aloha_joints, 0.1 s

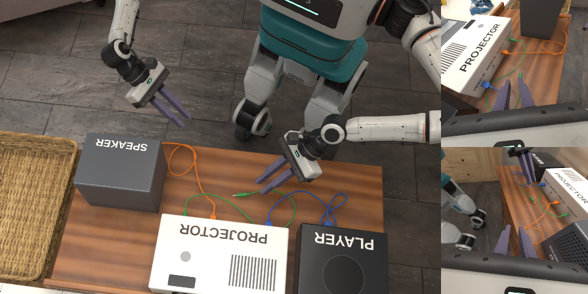R joints 52 54 -53 92 -70 75 -67, 471 -164 102, -4 72 -70, 100 5 0, 23. L joints 97 53 -117 120 -133 39 54, 514 129 81, 54 -38 -75, -58 -81 -1, 22. Torso joints 346. Base. Camera 962 290 1258, -37 -24 -90, -54 84 -1
[1.686, 0.923, -2.042, 2.102, -2.325, 0.674, 0.943, 0.17, 0.913, 0.942, -0.921, 1.606, -1.213, 1.311, -1.163, 0.18, 0.346, 0.000, 0.000, 0.000]

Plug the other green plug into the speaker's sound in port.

[1.727, 0.894, -2.122, 2.016, -2.138, 0.511, 0.669, 0.17, 0.912, 0.941, -0.921, 1.604, -1.213, 1.311, -1.165, 0.18, 0.346, 0.000, 0.000, 0.000]
